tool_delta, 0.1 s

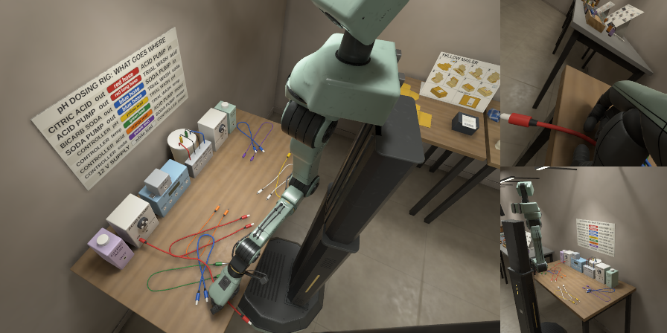R -58 1119 231, -1 100 -6, -73 -5 -69, 12, tips 22 35 128, 23 78 130, 8 53 89, -13 48 80. Base. Camera 1976, 2 78 62, 100 -3 0

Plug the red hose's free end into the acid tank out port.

R500500501500500500497t500503500i501497500m500500500r500500499
